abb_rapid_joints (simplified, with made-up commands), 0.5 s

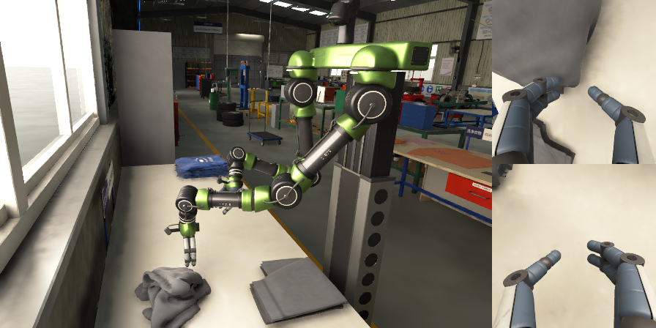R joints 14 -16 126 42 -103 66, 420 -220 152, 42 -1 -91, 21 -97 11, 39, tips 0 -29 145, 12 28 147, -12 28 147. L joints -24 31 56 17 -81 109, 601 9 64, 2 37 -93, -5 -93 -37, 42, tips 0 30 145, 12 -29 147, -12 -29 147. Torso joints 711. Base. Camera 757 1062 746, -31 -91 -28, -95 32 3
T_ROB_R: MoveAbsJ [14.3,-16.2,126.1,41.6,-103.3,65.7], v10, fine, tool0;
T_ROB_R: g_MoveTo 39.2;
T_ROB_R: Set_thumb [0.0,-28.6,145.2];
T_ROB_R: Set_index [11.5,27.8,146.8];
T_ROB_R: Set_middle [-11.5,27.7,146.6];
T_ROB_L: MoveAbsJ [-23.9,31.1,56.3,17.0,-81.1,108.9], v10, fine, tool0;
T_ROB_L: g_MoveTo 41.7;
T_ROB_L: Set_thumb [0.0,30.1,145.4];
T_ROB_L: Set_index [11.5,-28.8,146.7];
T_ROB_L: Set_middle [-11.5,-28.5,146.6];
Set_torso [710.7];
Set_base [0.0,0.0,0.0];

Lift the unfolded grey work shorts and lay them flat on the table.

T_ROB_R: g_MoveTo 39.9;
T_ROB_R: Set_thumb [0.0,-28.9,145.3];
T_ROB_R: Set_index [11.5,28.4,147.0];
T_ROB_R: Set_middle [-11.5,28.4,146.9];
T_ROB_L: MoveAbsJ [-22.8,33.0,48.9,17.4,-76.4,105.9], v60, fine, tool0;
T_ROB_L: g_MoveTo 41.5;
T_ROB_L: Set_thumb [0.0,29.7,145.8];
T_ROB_L: Set_index [11.5,-28.4,146.8];
T_ROB_L: Set_middle [-11.5,-28.8,146.6];
Set_base [0.0,-0.2,0.0];
